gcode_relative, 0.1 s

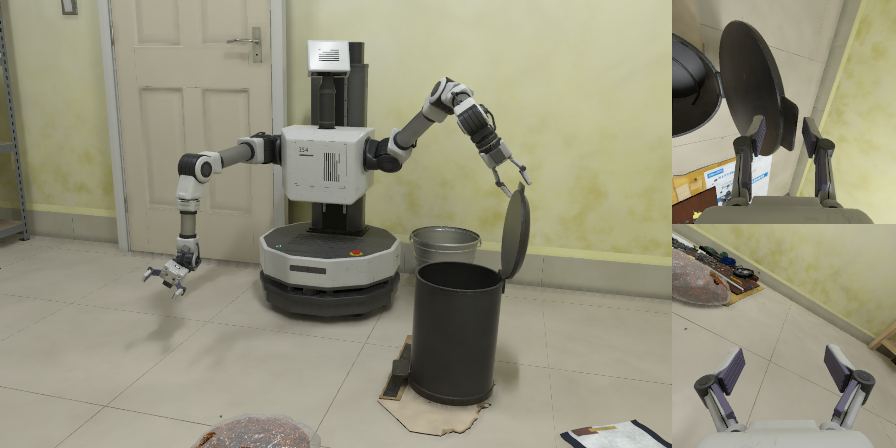R 716 -329 263, 99 11 -8, 14 -85 50, 96. L 550 696 613, -11 59 -80, -14 79 60, 48. Camera 2243 675 930, -93 -27 -25, -28 96 1

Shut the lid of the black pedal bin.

T1 G91 G1 X0.0 Y-0.1 Z0.0
